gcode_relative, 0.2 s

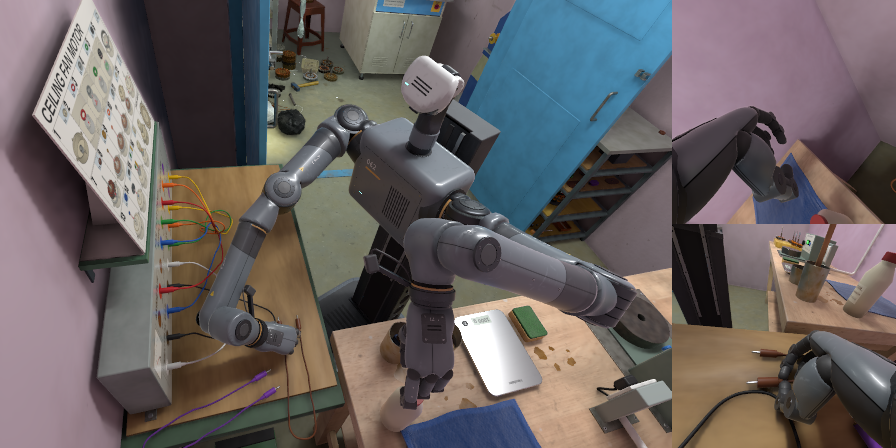R 485 88 12, -24 -27 -93, -67 74 -4, 0, tips 17 34 107, 24 49 108, 6 44 73, -13 41 64. L 471 387 383, 3 15 -99, -61 -78 -13, 18, tips 18 -22 107, 26 -70 109, 6 -44 75, -13 -40 67. Base. Camera 754 423 951, -50 -45 -74, -78 61 16

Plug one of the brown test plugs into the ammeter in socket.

T1 G91 G1 X-0.1 Y0.3 Z9.0
T1 M100 (thumb) 0.2 -2.6 1.4
T1 M100 (index) 0.9 1.9 2.1
T1 M100 (middle) 0.0 0.1 -2.4
T1 M100 (ring) 0.0 0.1 -2.3
T2 G91 G1 X0.0 Y0.0 Z0.0 A0.0 B0.0 C0.0 S18.5
